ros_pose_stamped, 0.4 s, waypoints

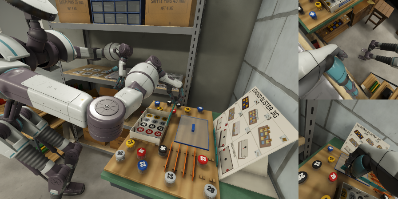R 829 35 972, 16 -3 -99, 92 -36 16, 0, tips 22 50 153, 34 68 154, 10 68 155. L 383 348 984, -73 14 -67, -51 53 67, 119, tips 21 14 152, 30 -130 154, 6 -130 154. Base. Camera 645 -735 1352, 3 90 -44, 100 -2 4
right_pose: {position: {x: 0.8291, y: 0.0349, z: 0.9723}, orientation: {x: 0.824, y: 0.561, z: 0.060, w: 0.058}}
right_gripper: {position: 0.0000}
right_thumb: {thumb_x: 0.0216, thumb_y: 0.0501, thumb_z: 0.1528}
right_index: {index_x: 0.0342, index_y: 0.0675, index_z: 0.1542}
right_middle: {middle_x: 0.0097, middle_y: 0.0679, middle_z: 0.1546}
left_pose: {position: {x: 0.3830, y: 0.3476, z: 0.9839}, orientation: {x: 0.414, y: -0.814, z: -0.250, w: 0.323}}
left_gripper: {position: 0.1190}
left_thumb: {thumb_x: 0.0214, thumb_y: 0.0135, thumb_z: 0.1519}
left_index: {index_x: 0.0299, index_y: -0.1296, index_z: 0.1536}
left_middle: {middle_x: 0.0058, middle_y: -0.1301, middle_z: 0.1545}
base: {forward: 0.0000, left: 0.0000, turn_left: 0.000}

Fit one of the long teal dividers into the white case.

right_pose: {position: {x: 0.7065, y: 0.0309, z: 0.9586}, orientation: {x: 0.821, y: 0.567, z: 0.053, w: 0.042}}
right_thumb: {thumb_x: 0.0244, thumb_y: 0.0724, thumb_z: 0.1435}
right_index: {index_x: 0.0318, index_y: 0.0582, index_z: 0.1507}
right_middle: {middle_x: 0.0082, middle_y: 0.0569, middle_z: 0.1494}
left_pose: {position: {x: 0.3826, y: 0.3479, z: 0.9841}, orientation: {x: 0.414, y: -0.814, z: -0.251, w: 0.323}}
base: {forward: 0.0000, left: -0.0001, turn_left: 0.000}
